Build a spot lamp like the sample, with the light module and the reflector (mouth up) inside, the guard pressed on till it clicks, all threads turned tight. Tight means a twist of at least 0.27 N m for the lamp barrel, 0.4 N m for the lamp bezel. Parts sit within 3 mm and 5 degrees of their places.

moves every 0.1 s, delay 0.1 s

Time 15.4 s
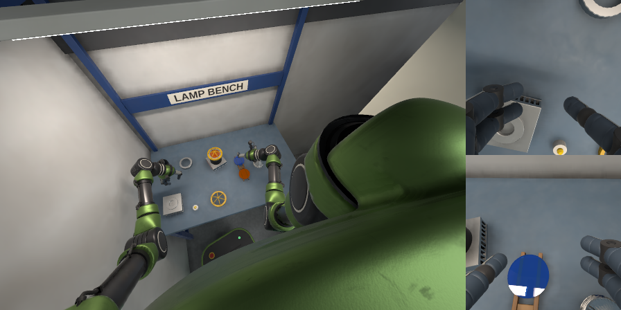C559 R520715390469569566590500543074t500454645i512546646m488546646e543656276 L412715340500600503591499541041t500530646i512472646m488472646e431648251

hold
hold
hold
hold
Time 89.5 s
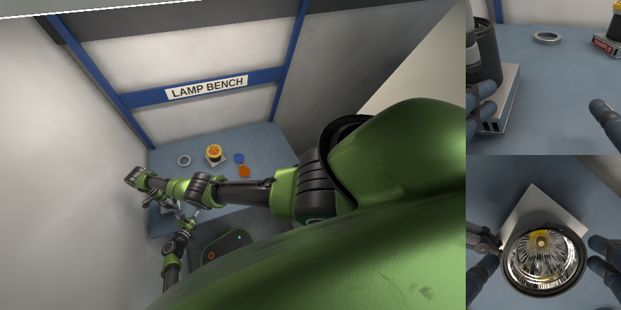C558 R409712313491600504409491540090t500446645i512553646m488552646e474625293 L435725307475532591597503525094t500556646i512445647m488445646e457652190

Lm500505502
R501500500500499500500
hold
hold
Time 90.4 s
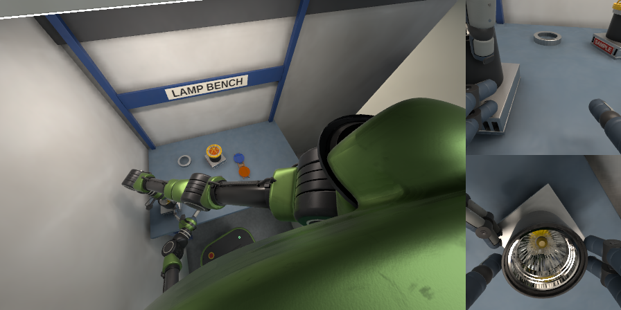C558 R409712313492600503405491530079t500452645i512548646m488548646e474624293 L435725307475532591597503526094t500556646i512445647m488445647e457652190

R501500501500504500500t500501500i500495500m500499500
R501500500500519501500t500508500i500495500m500494500
R501500500500535501500t500516499i500489500m500488500
R501500500500548500500t500523497i500484499m500483499
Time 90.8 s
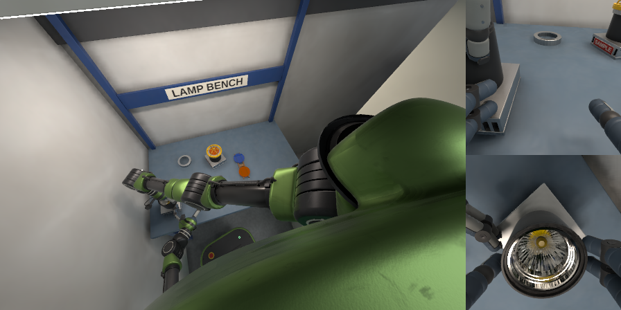C558 R409712313492600505412491547075t500454645i512546646m488547646e475625294 L435725307475532591597503525094t500556646i512445647m488445646e457652190

R500500500499552500500
R500500500499553500500t500522497i500482499m500481499
R500499500499553501500
R500499500500553500500 Lm500504501
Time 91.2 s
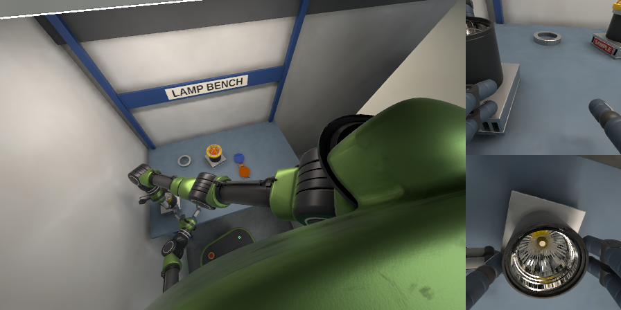C558 R408712312496600508456491589074t500455645i512546646m488547646e480630295 L435725307475532591597503525094t500556646i512445647m488445646e457652190

R500500500500553500500
R500500500499551500500
R501500500499548501500
R501499500499544501500
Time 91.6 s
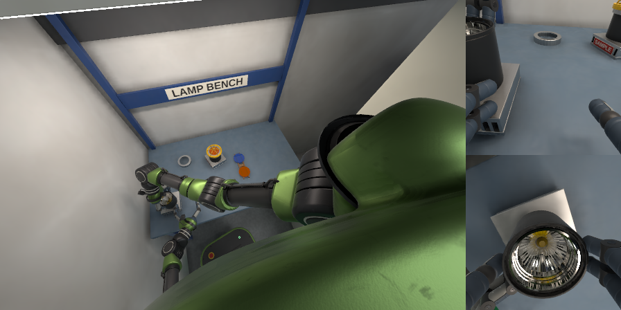C558 R408712313502600508515491598074t500455645i512546647m488547647e488636294 L435725307475532591597503525094t500556646i512445647m488445646e457652190

R501499499500539501500
R501499499500533501500
R501499499500527501500 Lm500504502
R501500499500521500500
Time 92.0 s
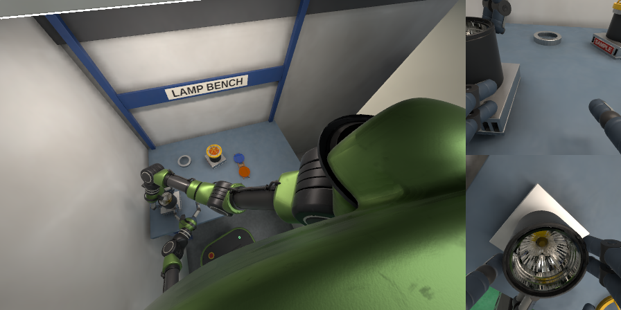C558 R408712313505600507554491584074t500455645i512546647m488547647e494641291 L435725307475532591597503526094t500556646i512445647m488445646e457652189

R501499499500516500500
hold
Lm500504501
hold
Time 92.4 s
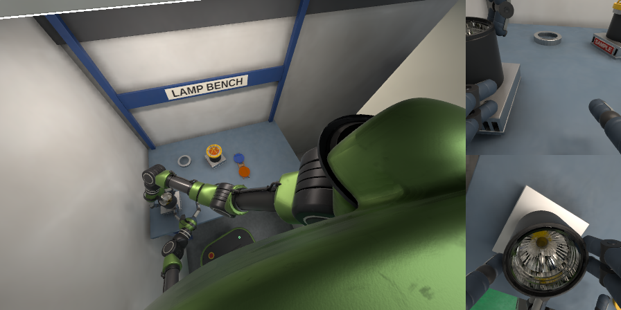C558 R408712313506600507564491576074t500455645i512546647m488547647e495642291 L435725307475532591597503526094t500556646i512445647m488445647e457652189

hold
R502499498t500511500i500491500m500490500
R502498498t500499500i500500501m500500501
Rt500498500i500501500m500501500 Lm500503500
R501496498t500498500i500502500m500503500
R501489499t500497500i500503500m500503500
R502480501501501502500t500491500i500507500m500508500
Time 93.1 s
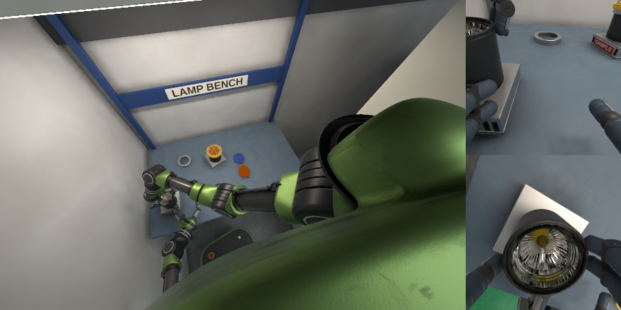C558 R408711312506600506565491576079t500453645i512549647m488550647e495642291 L435725307475532591597503526094t500556646i512445647m488445646e457652190

R512476505507503510500t500492500i500508500m500506500
R526477510514505519500i500504499m500502499
R549485518519507527500i500500499
R566490526522508532500m500499500 Lm500503501
